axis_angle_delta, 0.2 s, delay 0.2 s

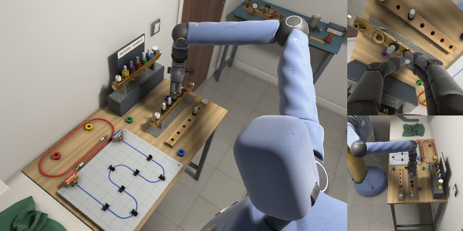R 773 -447 166, 0 -1 -100, -68 74 0, 0, tips 0 -11 176, 15 7 177, -15 12 178. Camera 85 301 1118, 45 -49 -75, -67 -74 9

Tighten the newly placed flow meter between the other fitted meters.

position: -0.3 -0.1 0.0; rotation: -0.01 0.00 -1.00 44.5; thumb: 0.0 1.2 -0.5; index: 0.0 -0.7 -0.3; middle: 0.0 -1.0 -0.4
